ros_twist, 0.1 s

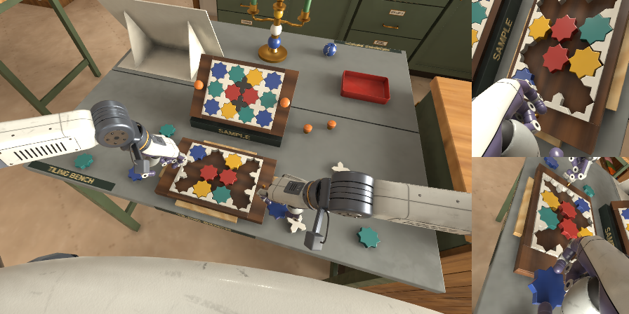R 342 -66 55, 0 0 -100, 43 90 0, 26, tips 16 19 107, 16 75 108, 6 45 62, -10 43 56, -22 42 51. L 400 257 65, -18 24 -95, -64 71 30, 29, tips 16 -16 107, 16 -77 107, 6 -43 74, -10 -40 66, -21 -39 60. Head 8 57. Camera 119 11 631, 53 8 -84, 15 -99 0

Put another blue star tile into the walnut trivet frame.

right_twist: {linear: {x: 0.036, y: 0.157, z: -0.001}, angular: {x: 0.00, y: -0.02, z: -0.07}}
right_gripper: {position: 0.011}
right_thumb: {thumb_x: 0.000, thumb_y: 0.000, thumb_z: 0.000}
right_index: {index_x: 0.000, index_y: 0.000, index_z: 0.000}
right_middle: {middle_x: 0.000, middle_y: 0.000, middle_z: 0.000}
right_ring: {ring_x: 0.000, ring_y: 0.000, ring_z: 0.000}
right_little: {little_x: 0.000, little_y: 0.000, little_z: 0.000}
left_twist: {linear: {x: 0.023, y: 0.150, z: -0.023}, angular: {x: -0.40, y: -0.38, z: 0.45}}
left_gripper: {position: 0.029}
left_thumb: {thumb_x: 0.000, thumb_y: 0.000, thumb_z: 0.000}
left_index: {index_x: 0.000, index_y: 0.000, index_z: 0.000}
left_middle: {middle_x: 0.000, middle_y: 0.000, middle_z: 0.000}
left_ring: {ring_x: 0.000, ring_y: 0.000, ring_z: 0.000}
left_little: {little_x: 0.000, little_y: 0.000, little_z: 0.000}
head: {pan: 0.00, tilt: 0.00}
